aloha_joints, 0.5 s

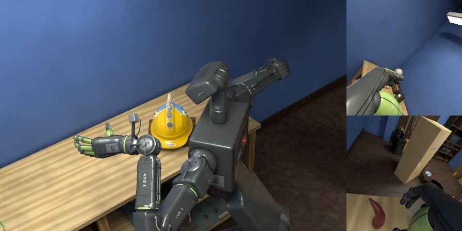R joints 76 127 -111 133 -128 94 -12, 58 -565 109, 10 -18 -98, -87 -50 0, 48, tips 15 16 125, 24 78 125, 7 78 126, -10 40 66, -21 39 59. L joints 66 83 -4 140 67 -83 134, 376 300 588, 82 -55 -16, -56 -83 -4, 96, tips 15 12 123, 21 -106 124, 4 -106 125, -13 -107 122, -28 -104 102. Torso joints 450. Base. Camera -301 1129 1422, 33 -72 -61, -93 -35 -8
[1.158, 1.454, -0.078, 2.439, 1.163, -1.457, 2.341, 1.00, 0.015, 0.012, 0.123, 0.021, -0.106, 0.124, 0.004, -0.106, 0.125, -0.013, -0.107, 0.122, -0.028, -0.104, 0.102, 1.330, 2.213, -1.935, 2.317, -2.243, 1.637, -0.210, 0.50, 0.015, 0.016, 0.125, 0.024, 0.078, 0.125, 0.007, 0.078, 0.126, -0.010, 0.040, 0.066, -0.021, 0.039, 0.059, 0.450, 0.000, 0.000, 0.000]

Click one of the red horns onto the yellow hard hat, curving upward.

[1.159, 1.453, -0.079, 2.439, 1.163, -1.458, 2.341, 1.00, 0.015, 0.012, 0.123, 0.021, -0.106, 0.124, 0.004, -0.106, 0.125, -0.013, -0.107, 0.122, -0.028, -0.104, 0.102, 1.332, 2.143, -2.009, 2.244, -2.268, 1.576, -0.171, 0.50, 0.015, 0.015, 0.125, 0.024, 0.079, 0.125, 0.007, 0.078, 0.125, -0.010, 0.041, 0.066, -0.021, 0.039, 0.059, 0.450, 0.000, 0.000, 0.000]
